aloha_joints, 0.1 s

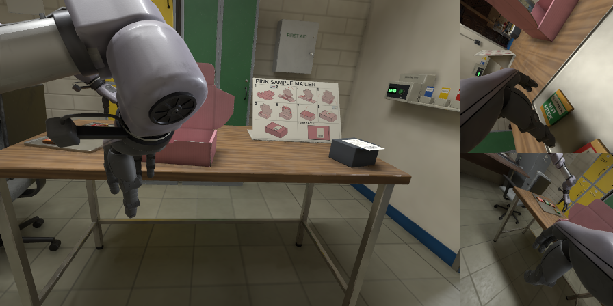R joints 16 2 92 48 -109 -84, 445 -155 902, -2 11 -99, -16 98 12, 50, tips 15 15 124, 23 79 126, 5 79 126, -14 80 121, -35 80 109. L joints 8 49 62 80 -49 -78, 460 634 869, 18 24 -95, -80 60 0, 96, tips 15 12 123, 26 -104 125, 5 -105 125, -11 -40 66, -27 -37 59. Torso joints 561. Base. Camera 440 -514 1097, 43 84 -33, 90 -43 6
[0.143, 0.856, 1.082, 1.394, -0.858, -1.359, 1.00, 0.015, 0.012, 0.123, 0.026, -0.104, 0.125, 0.005, -0.105, 0.125, -0.011, -0.040, 0.066, -0.027, -0.037, 0.059, 0.280, 0.032, 1.599, 0.838, -1.907, -1.467, 0.52, 0.015, 0.015, 0.124, 0.023, 0.079, 0.126, 0.005, 0.079, 0.126, -0.014, 0.080, 0.121, -0.035, 0.080, 0.109, 0.561, 0.000, 0.000, 0.000]

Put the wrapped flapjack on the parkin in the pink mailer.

[0.197, 0.812, 0.973, 1.403, -0.861, -1.464, 0.88, 0.015, 0.003, 0.124, 0.025, -0.093, 0.126, 0.005, -0.096, 0.125, -0.011, -0.040, 0.066, -0.027, -0.037, 0.059, 0.280, 0.031, 1.599, 0.837, -1.907, -1.467, 0.52, 0.015, 0.015, 0.124, 0.024, 0.080, 0.126, 0.005, 0.080, 0.126, -0.014, 0.080, 0.121, -0.035, 0.080, 0.109, 0.561, 0.000, 0.000, 0.000]
